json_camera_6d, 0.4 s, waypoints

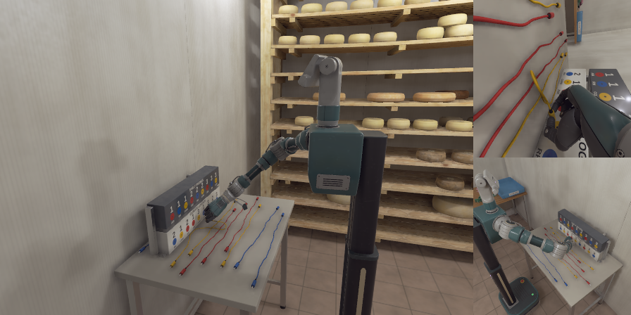R -152 330 1456, -63 65 43, -34 26 -90, 2, tips 18 34 106, 18 58 108, 6 44 65, -10 42 58, -22 41 53. Base. Camera 733, -2 -96 -27
{"arm": {"position": [-0.152, 0.330, 1.456], "rotation": [0.694, 0.718, -0.059, -0.344, 0.259, -0.903], "gripper": 0.002, "thumb": [0.018, 0.034, 0.106], "index": [0.018, 0.058, 0.108], "middle": [0.006, 0.044, 0.065], "ring": [-0.010, 0.042, 0.058], "little": [-0.022, 0.041, 0.053]}, "base": [0.000, 0.000, 0.000]}

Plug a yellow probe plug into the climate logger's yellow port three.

{"arm": {"position": [-0.155, 0.329, 1.456], "rotation": [0.697, 0.716, -0.051, -0.332, 0.259, -0.907], "gripper": 0.000, "thumb": [0.018, 0.038, 0.104], "index": [0.019, 0.055, 0.106], "middle": [0.006, 0.045, 0.066], "ring": [-0.010, 0.042, 0.058], "little": [-0.021, 0.041, 0.052]}, "base": [0.000, 0.000, 0.000]}
